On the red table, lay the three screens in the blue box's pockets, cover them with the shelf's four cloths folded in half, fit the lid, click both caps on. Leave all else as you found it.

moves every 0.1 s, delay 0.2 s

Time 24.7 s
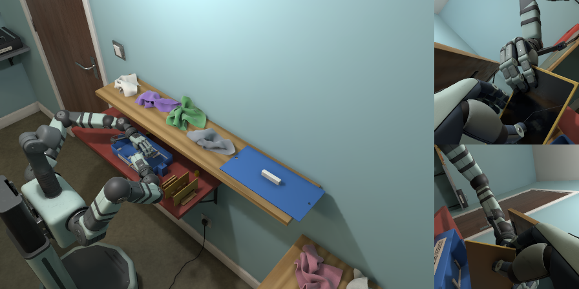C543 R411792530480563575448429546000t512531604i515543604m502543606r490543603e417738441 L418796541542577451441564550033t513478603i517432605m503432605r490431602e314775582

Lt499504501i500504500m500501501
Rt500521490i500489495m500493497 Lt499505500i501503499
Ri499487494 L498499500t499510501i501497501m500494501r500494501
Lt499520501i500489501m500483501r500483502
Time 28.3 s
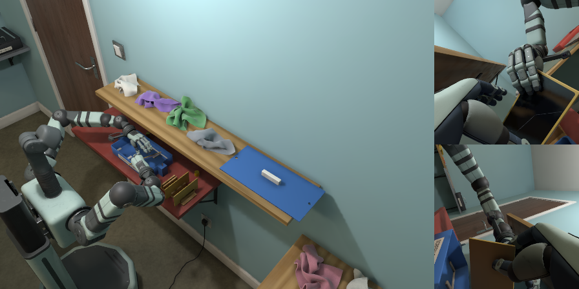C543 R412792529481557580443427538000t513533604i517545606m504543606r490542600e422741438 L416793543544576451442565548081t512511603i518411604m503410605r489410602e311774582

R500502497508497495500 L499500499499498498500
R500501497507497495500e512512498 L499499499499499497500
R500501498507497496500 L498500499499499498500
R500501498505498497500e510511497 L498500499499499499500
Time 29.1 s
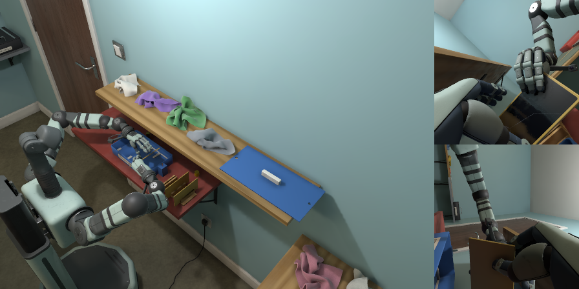C543 R412793528479544587432429519000t513533604i517545606m504543606r490542600e432750434 L416793543549572451443569545081t512511603i518411604m503410605r489410602e309777584

hold
R499499499
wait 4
R498499500
hold
Rt497518492
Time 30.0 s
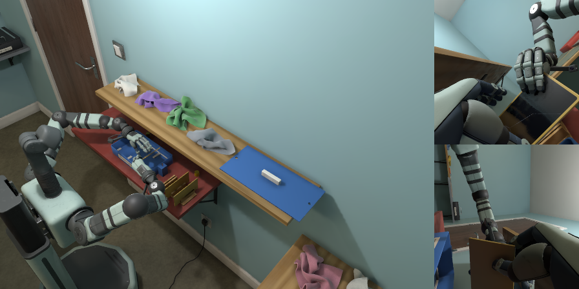C543 R412793528479543588432429519000t513533604i517545606m504543606r490542600e433751434 L416794543549572451444569545081t512511603i518411604m503410605r489410602e309777584

hold
hold
R499499500 L500500499
L500501498500499499500
L501504496
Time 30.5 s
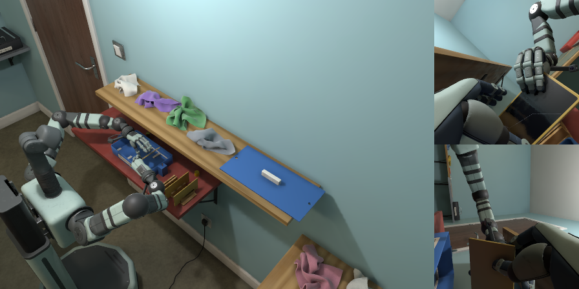C543 R412793528479543588432429519000t513533604i517545606m504543606r490542600e433751434 L416794543549572451444569545081t512511603i518411604m503410605r489410602e309777584

L502507495500499498500
L503508494500498498500
L503507494500498498500
L502505495
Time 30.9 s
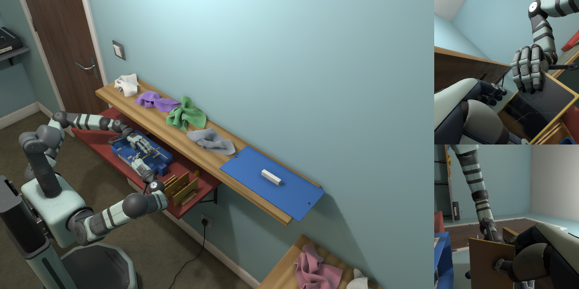C543 R412793528479543588432429519000t513533604i517545606m504543606r490542600e433751434 L417795542551571451444570544081t512511603i518411604m503410605r489410602e309778584

hold
L500501499
hold
hold
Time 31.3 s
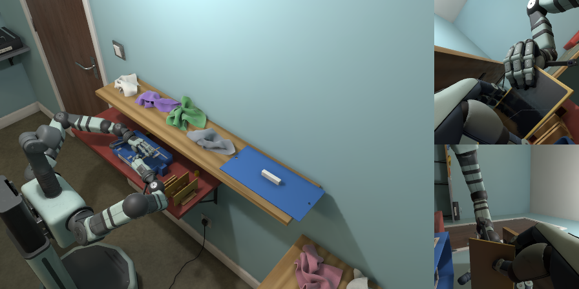C543 R412793528479543588432429519000t513533604i517545606m504543606r490542600e433751434 L418798540553570452445571543081t512511603i518411604m503410605r489410602e310779584

hold
L499498500t500497501i500503501m500504500r500503500
L499498500500500499500t500493501i500507501m500507500r500506500
Lt500490501i500509501m500510500r500509500
Lt500495501i500503500m500502500
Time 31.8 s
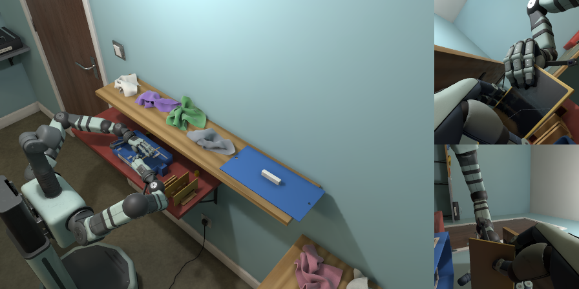C543 R412793528479543588432429519000t513533604i517545606m504543606r490542600e433751434 L418798540553570452445571543081t512509604i517413605m503412605r489412602e310779584

Lt500496501m500500501
Lt500493502i500501500m500499500
Lt500490502i500502500m500503500r500501500
Lt500489502i500504500r500502500
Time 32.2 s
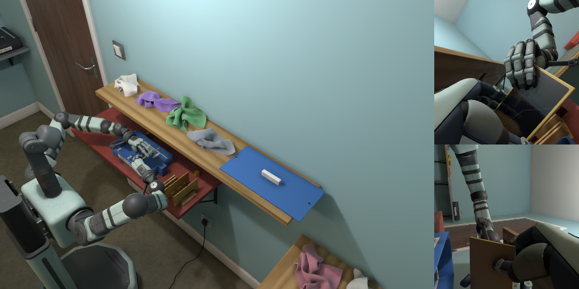C543 R412793528479543588432429519000t513533604i517545606m504543606r490542600e433751434 L418798540554570452445572543074t512505604i517419607m503417606r489420602e310779584

Lt501489502i500505500m500503500
Lt501489502i500506500
Li500506500
Li500505500
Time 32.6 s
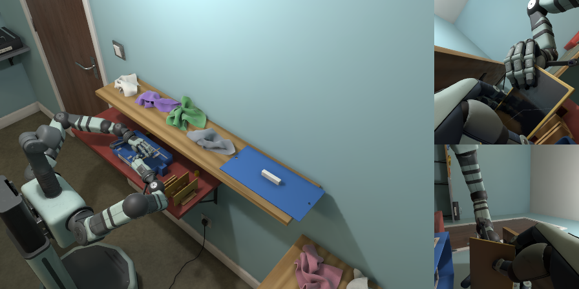C543 R412793528479543588432429519000t513533604i517545606m504543606r490542600e433751434 L418798540554570452445572543071t512503605i517419607m503420605r490421602e310779584

Lt501486502i500507500m500501500
L498500499t501483502i500508500m500502500
L498500499500500501500t501482502i500509500
Lr500501500
Lm500502500r500503500
hold
